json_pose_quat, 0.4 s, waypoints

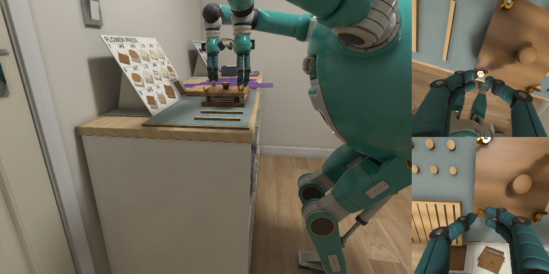R 508 -97 901, 0 -1 -100, -10 100 -1, 16, tips 0 -17 146, 12 16 146, -12 16 146. L 383 34 902, 0 0 -100, 27 -96 0, 16, tips 0 17 145, 12 -16 146, -12 -16 146. Base. Camera 295 923 1016, 23 -91 -34, -97 -23 -4
{"right": {"position": [0.508, -0.097, 0.901], "rotation": [0.002, 0.050, -0.999, 0.004], "gripper": 0.016, "thumb": [0.000, -0.017, 0.146], "index": [0.012, 0.016, 0.146], "middle": [-0.012, 0.016, 0.146]}, "left": {"position": [0.383, 0.034, 0.902], "rotation": [0.000, -0.991, -0.135, 0.001], "gripper": 0.016, "thumb": [0.000, 0.017, 0.145], "index": [0.012, -0.016, 0.146], "middle": [-0.012, -0.016, 0.146]}, "base": [0.000, 0.000, 0.000]}

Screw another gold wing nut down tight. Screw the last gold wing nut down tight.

{"right": {"position": [0.507, -0.101, 0.901], "rotation": [0.001, 0.485, -0.874, 0.004], "gripper": 0.015, "middle": [-0.012, 0.016, 0.147]}, "left": {"position": [0.382, 0.029, 0.902], "rotation": [0.003, -0.842, -0.540, 0.003], "index": [0.012, -0.015, 0.146], "middle": [-0.012, -0.015, 0.146]}}
